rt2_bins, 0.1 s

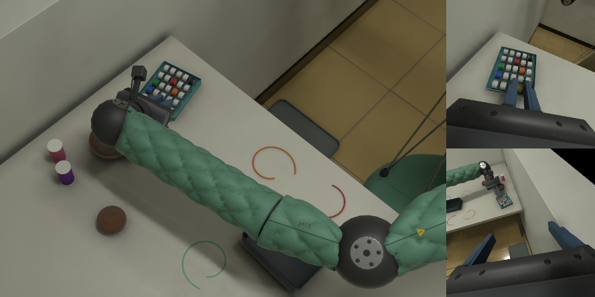R 495 -497 308, 70 30 -64, 45 -89 8, 110. L 828 -176 37, -51 -57 -64, -74 67 0, 14. Camera 924 560 1135, -16 -47 -87, -97 22 5

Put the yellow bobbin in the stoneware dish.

0 128 128 128 128 128 128 0 128 128 128 128 128 128 232
